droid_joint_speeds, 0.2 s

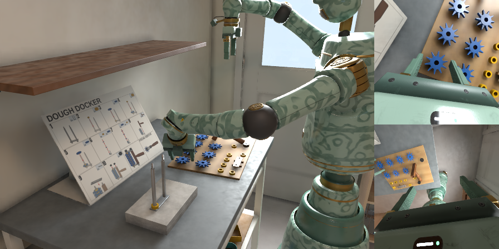R joints 134 23 -107 81 -95 116 -165, 495 -120 361, 0 0 -100, 0 -100 0, 110. L joints 73 49 -79 70 129 -75 133, 566 280 32, 10 -52 -85, -98 -20 1, 66. Torso joints 340. Base. Camera 179 1216 552, 34 -87 -36, -93 -36 -1

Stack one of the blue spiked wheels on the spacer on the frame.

[0.00, 0.00, 0.00, -0.01, 0.00, 0.00, 0.00, 0.00, -0.06, -0.05, 0.01, -0.08, -0.03, 0.03, -0.11, 0.40, 0.000, 0.000, 0.000, 0.00]
